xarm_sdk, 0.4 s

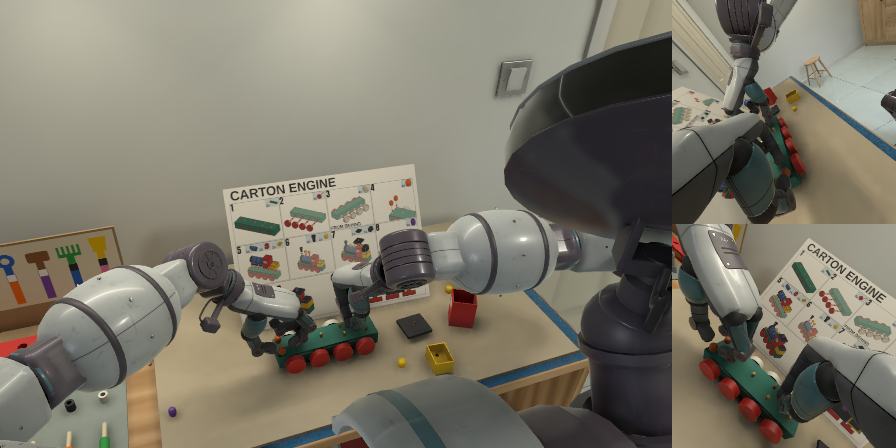R 645 31 67, 0 0 -100, 97 24 -1, 0, tips 19 49 153, 25 63 154, 9 56 79. L 630 177 56, 0 -8 -100, -2 100 -8, 10, tips 24 -37 134, 26 -79 136, 9 -55 90. Base. Camera -66 326 822, 78 -28 -56, -33 -94 2
right.set_servo_cartesian([645.3, 30.9, 67.1, -179.7, 0.0, 103.6])
right.set_gripper_position(0)
right.move_thumb(18.5, 49.5, 152.7)
right.move_index(25.3, 63.0, 154.4)
right.move_middle(8.6, 55.9, 78.9)
left.set_servo_cartesian([629.9, 177.5, 55.9, -175.2, -0.3, -178.6])
left.set_gripper_position(68)
left.move_thumb(24.0, -37.1, 133.5)
left.move_index(26.0, -79.4, 135.6)
left.move_middle(8.6, -54.6, 89.6)
base.move(0.0, 0.0, 0.0)

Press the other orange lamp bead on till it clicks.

right.set_servo_cartesian([645.3, 30.5, 65.4, -179.6, 0.1, 103.6])
right.move_thumb(22.5, 58.8, 150.0)
right.move_index(26.5, 55.0, 151.5)
right.move_middle(8.7, 55.5, 79.5)
left.set_servo_cartesian([654.9, 178.4, 62.9, -175.2, -0.3, -178.6])
left.set_gripper_position(67)
left.move_thumb(24.1, -37.3, 133.6)
left.move_index(25.8, -79.2, 135.6)
left.move_middle(8.6, -54.6, 92.6)
